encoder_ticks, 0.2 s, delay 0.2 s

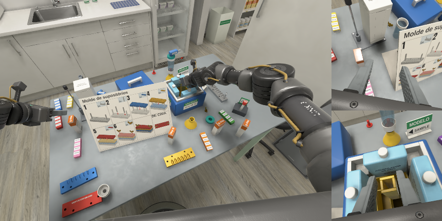R joints 76 19 -108 52 -19 -9 -76, 804 -186 171, 69 24 -69, 33 -94 0, 34. L joints 65 74 -71 120 -49 -22 -75, 535 390 293, 61 -22 -76, -33 -95 1, 47. Torso joints 881. Base. Head -6 52. Camera 124 -7 770, 61 -6 -79, -10 -99 0
2913,2266,815,2636,1834,1941,1179,34,2787,2894,1242,3412,1485,1797,1192,47,881,0,0,2048,1980,2640

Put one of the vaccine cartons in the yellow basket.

2987,2357,826,2868,1717,1789,1309,48,2826,2771,1217,3235,1327,1790,1293,47,882,0,0,2048,1982,2640
